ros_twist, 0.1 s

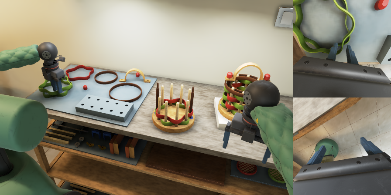R 524 -485 139, 0 0 -100, 0 -100 0, 110. L 554 432 52, 0 0 -100, -2 -100 0, 28. Camera -93 -517 718, 70 44 -57, 53 -85 -1

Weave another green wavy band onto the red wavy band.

right_twist: {linear: {x: 0.000, y: 0.000, z: 0.000}, angular: {x: 0.00, y: 0.00, z: 0.00}}
right_gripper: {position: 0.110}
left_twist: {linear: {x: -0.001, y: 0.002, z: -0.003}, angular: {x: 0.00, y: 0.00, z: 0.00}}
left_gripper: {position: 0.004}
